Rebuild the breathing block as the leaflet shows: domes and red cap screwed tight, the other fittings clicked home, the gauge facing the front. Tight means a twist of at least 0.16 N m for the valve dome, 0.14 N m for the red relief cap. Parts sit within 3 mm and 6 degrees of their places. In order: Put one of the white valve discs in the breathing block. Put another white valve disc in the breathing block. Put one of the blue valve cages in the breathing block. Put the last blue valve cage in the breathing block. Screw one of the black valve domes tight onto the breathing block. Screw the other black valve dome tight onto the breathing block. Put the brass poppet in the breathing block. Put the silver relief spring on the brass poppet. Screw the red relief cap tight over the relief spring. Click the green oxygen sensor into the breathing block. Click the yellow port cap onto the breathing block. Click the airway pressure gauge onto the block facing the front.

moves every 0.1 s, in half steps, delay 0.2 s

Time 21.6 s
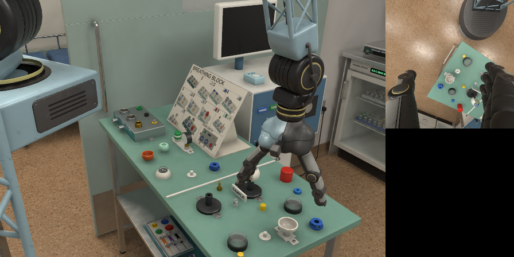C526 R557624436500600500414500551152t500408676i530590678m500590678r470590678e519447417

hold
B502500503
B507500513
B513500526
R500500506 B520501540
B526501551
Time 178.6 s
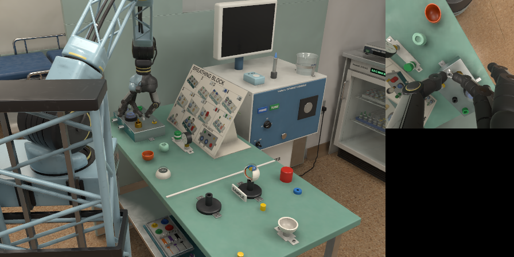C526 R449660620495600501401495513009t500482675i530594676m500515678r470594676e464508537

R481500525
R489500513
hold
hold
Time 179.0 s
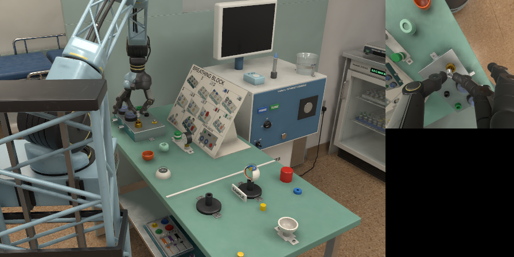C526 R443660627495600501401495512009t500482675i530594676m500515678r470594676e461512543

hold
hold
hold
hold
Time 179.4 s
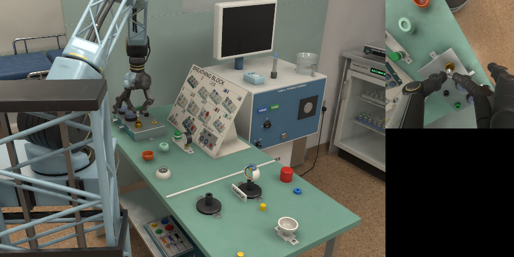C526 R443660628495600501401495512009t500482675i530594676m500515678r470594676e461512543

R498506504496500502500
R498512508492500502500
R497520512488500503500
R495522512490500503500
R496528506494500502500
R498528502
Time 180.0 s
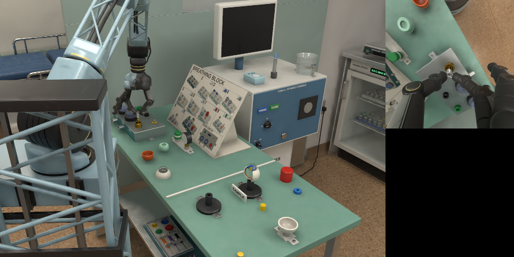C526 R443662629494600496401495512009t500482675i530594676m500515678r470594676e461516546

R500524500
R502518500500500500500
R500514500
R500510500
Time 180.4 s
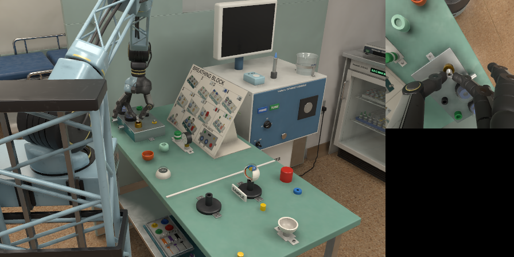C526 R442668630494600493401494512009t500482675i530594676m500515678r470594676e462520550

R500506500
hold
hold
hold
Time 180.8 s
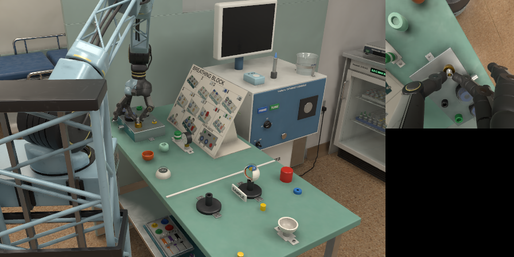C526 R442670630493600493401494512009t500482675i530594676m500515678r470594676e462522551

Rt500506498m500490496
R500498500t500502500m500497499
R500496500t500499500m500501500
hold
R500494500t500499500m500501500
